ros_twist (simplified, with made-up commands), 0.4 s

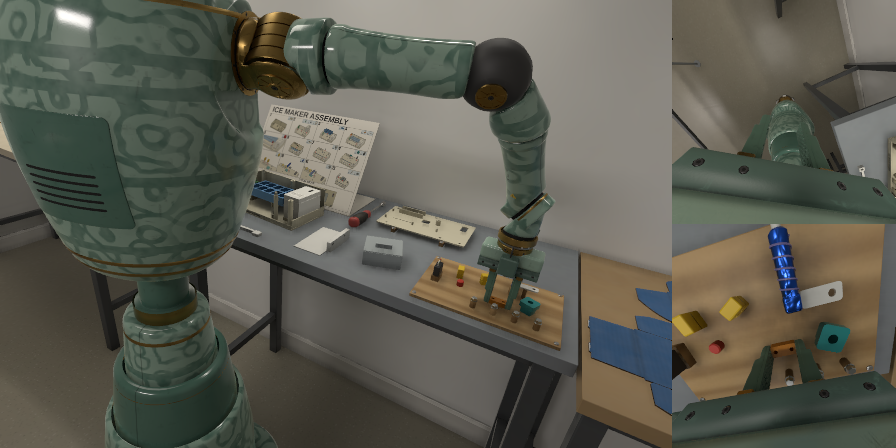R 165 -676 882, 0 0 -100, -27 -96 0, 31. L 254 387 1023, 0 0 -100, 61 -79 0, 38. Base. Camera -573 -494 1332, 88 21 -42, 26 -96 7

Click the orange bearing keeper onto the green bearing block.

right_twist: {linear: {x: 0.003, y: 0.008, z: 0.056}, angular: {x: 0.00, y: 0.00, z: 0.03}}
right_gripper: {position: 0.000}
left_twist: {linear: {x: 0.000, y: 0.000, z: 0.000}, angular: {x: 0.00, y: 0.00, z: 0.00}}
left_gripper: {position: 0.038}
cmd_vel: {linear: {x: 0.000, y: 0.000}, angular: {z: 0.000}}
